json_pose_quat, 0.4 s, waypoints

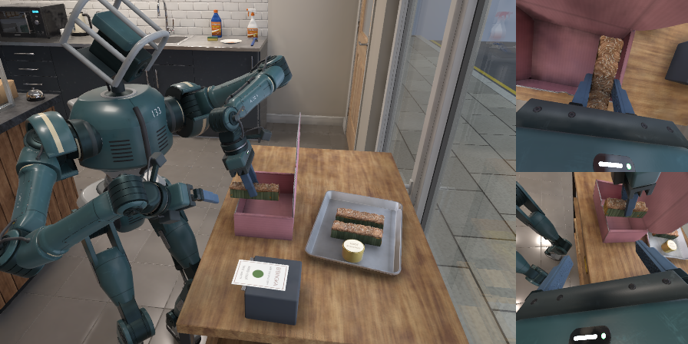R 442 -44 172, -23 78 -58, 72 54 43, 110. L 431 160 132, 27 23 -94, 62 -78 -1, 34. Base. Camera 1079 -431 662, -64 60 -48, 68 73 0
{"right": {"position": [0.442, -0.044, 0.172], "rotation": [0.275, -0.313, -0.833, -0.363], "gripper": 0.110}, "left": {"position": [0.431, 0.160, 0.132], "rotation": [0.065, -0.929, -0.324, -0.166], "gripper": 0.034}, "base": [0.000, 0.000, 0.000]}

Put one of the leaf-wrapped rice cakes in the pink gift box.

{"left": {"position": [0.431, 0.160, 0.123], "rotation": [0.064, -0.928, -0.327, -0.164], "gripper": 0.032}}
